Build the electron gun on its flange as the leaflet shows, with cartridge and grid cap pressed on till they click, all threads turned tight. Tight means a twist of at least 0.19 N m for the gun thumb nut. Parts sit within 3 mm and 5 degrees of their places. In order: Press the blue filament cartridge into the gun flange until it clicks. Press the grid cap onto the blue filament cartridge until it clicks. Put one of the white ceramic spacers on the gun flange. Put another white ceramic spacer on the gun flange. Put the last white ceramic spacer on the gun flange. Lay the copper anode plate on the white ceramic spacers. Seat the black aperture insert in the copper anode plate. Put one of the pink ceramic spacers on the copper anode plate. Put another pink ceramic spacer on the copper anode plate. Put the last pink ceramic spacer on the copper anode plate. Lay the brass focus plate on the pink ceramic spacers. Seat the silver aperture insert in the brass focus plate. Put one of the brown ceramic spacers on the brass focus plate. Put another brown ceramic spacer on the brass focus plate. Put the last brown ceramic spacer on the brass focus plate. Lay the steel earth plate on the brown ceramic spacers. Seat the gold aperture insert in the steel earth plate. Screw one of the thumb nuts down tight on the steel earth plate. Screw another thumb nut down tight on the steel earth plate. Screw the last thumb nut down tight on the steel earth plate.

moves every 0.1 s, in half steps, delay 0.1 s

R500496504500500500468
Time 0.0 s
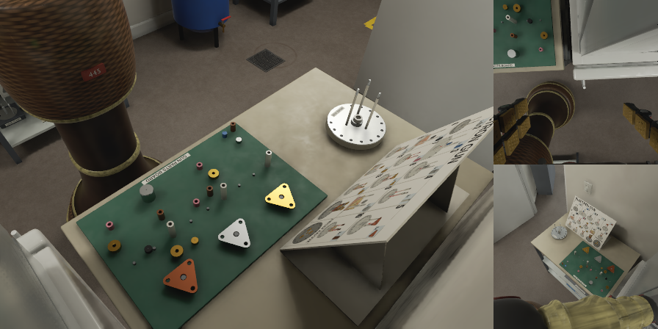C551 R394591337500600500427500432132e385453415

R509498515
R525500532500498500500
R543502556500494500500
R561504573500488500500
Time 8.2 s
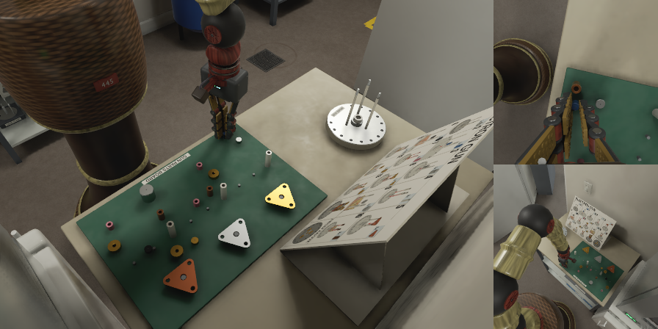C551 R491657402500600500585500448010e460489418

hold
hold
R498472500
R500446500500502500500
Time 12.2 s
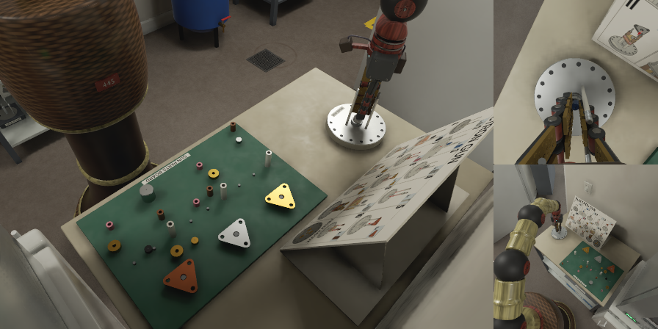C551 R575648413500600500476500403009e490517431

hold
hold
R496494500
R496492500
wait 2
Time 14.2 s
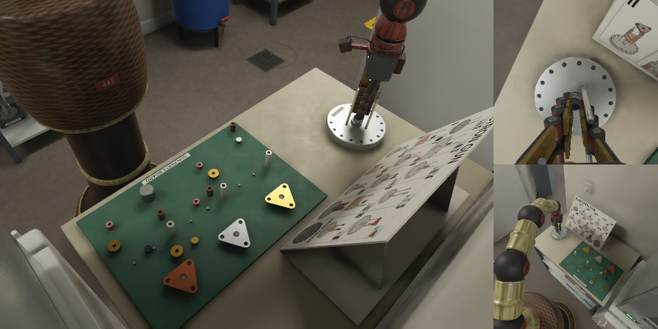C551 R574648413499600501476500403009e490518431

hold
R500500500
R498502502
R498504500
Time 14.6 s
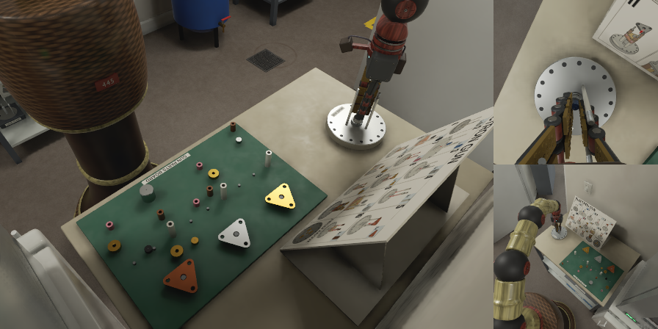C551 R574648413499600500476500403009e491518432

R498504498
hold
hold
R496506498
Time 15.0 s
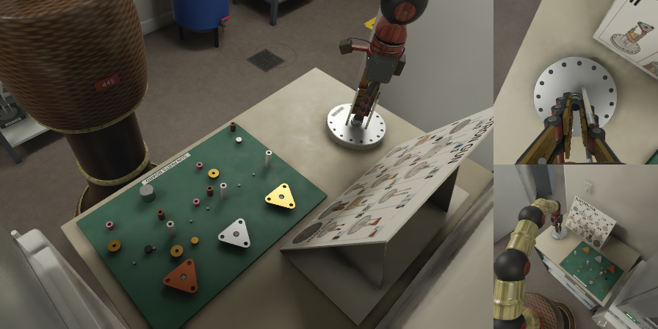C551 R574649413499600501476500403009e491518431

R496512498
R496518498
R494524501
hold
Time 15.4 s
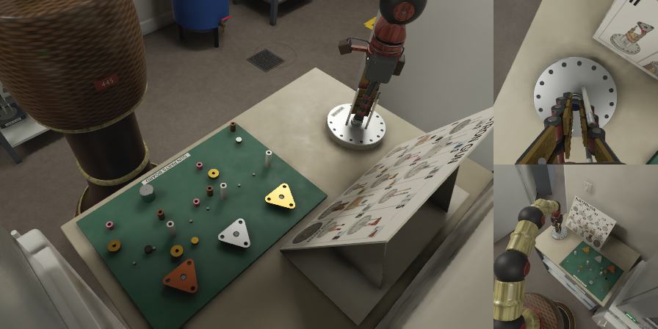C551 R574649413500600500476500403009e491519431

hold
hold
R496520498
R496510498
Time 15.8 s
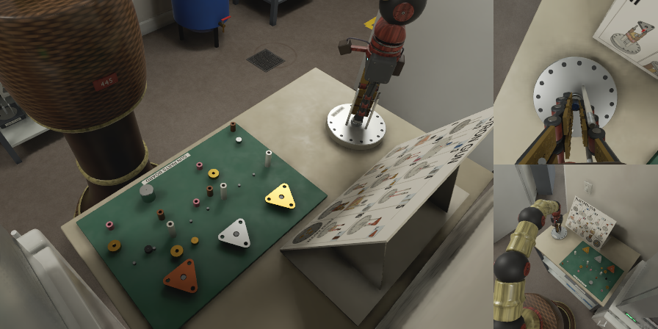C551 R574650413500600500476500403009e491520431

R498498498
R498496498
R498494498
hold
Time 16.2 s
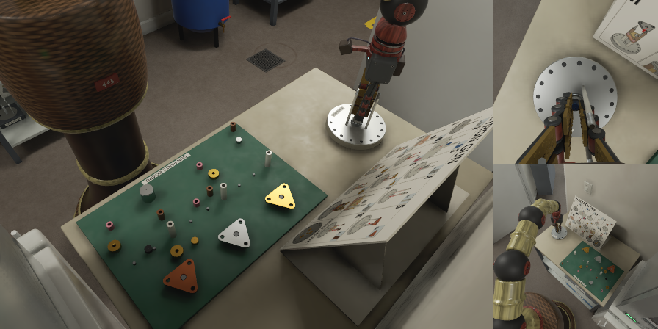C551 R574650413499600501476500403009e491519431

hold
R494494501500500500500
hold
hold
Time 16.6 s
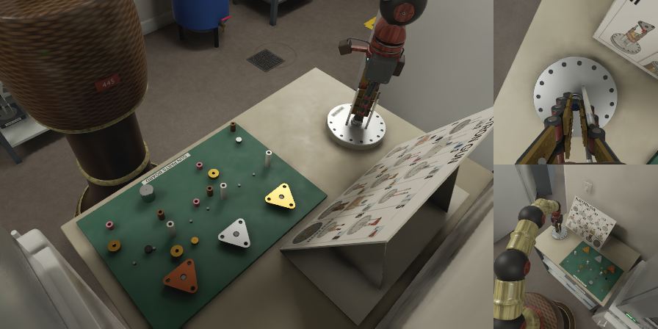C551 R574650413500600501476501403009e490518431

hold
R494494501500500500510
R496494500500500500508
hold
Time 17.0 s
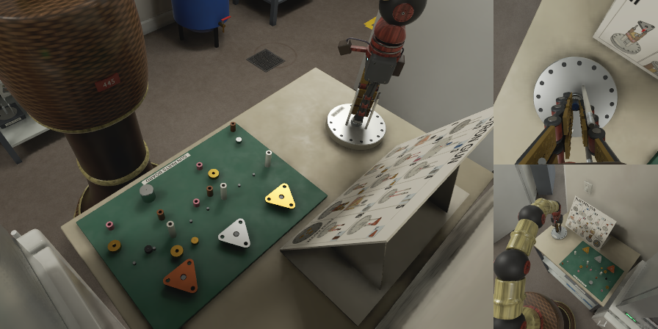C551 R574650413500600501476501403010e490517431

hold
hold
hold
hold
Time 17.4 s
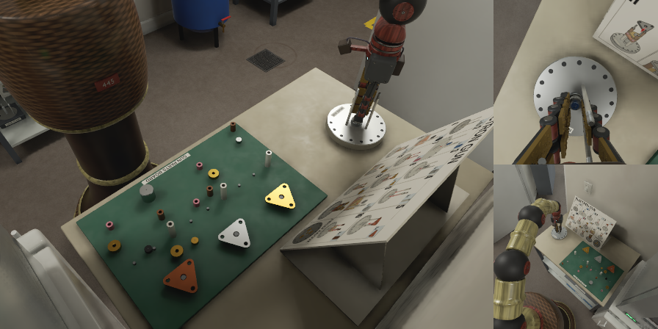C551 R574649413500600501476501403017e490518431

R496496500
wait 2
R498476498498500500500
R500454498
R500424500
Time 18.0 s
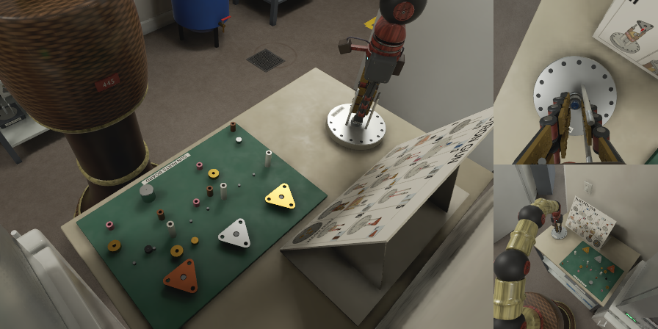C551 R574647413499600500476500403017e490515432

R496406500500500498524
R496398500
R492404499
R475426490
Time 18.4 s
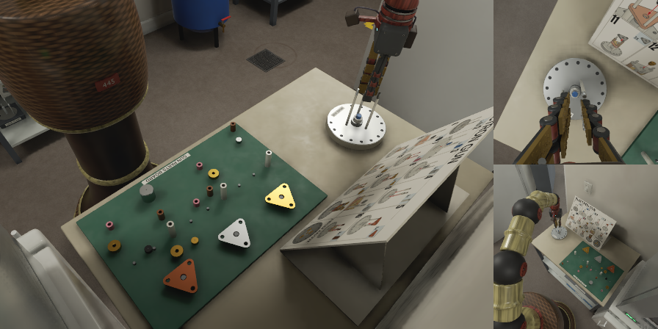C551 R574628413501600500476500403017e485501433

R454450478
R427480466
R410496460
R402508457500502502500
